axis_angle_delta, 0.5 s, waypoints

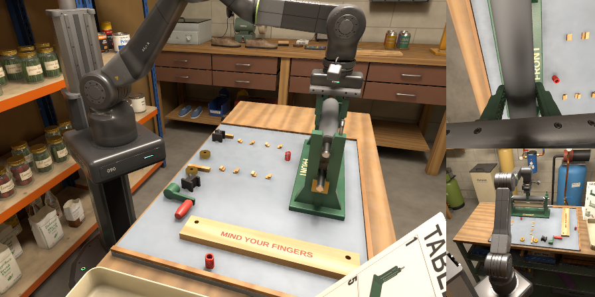R 651 331 169, -1 2 -100, -85 -52 0, 44. Base. Camera 1025 -315 468, -68 56 -47, 64 77 -1

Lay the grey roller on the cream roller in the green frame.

position: -0.2 0.1 -2.0; rotation: -0.86 -0.49 0.12 1.2; gripper: 3.5
base: 0.0 0.0 0.0
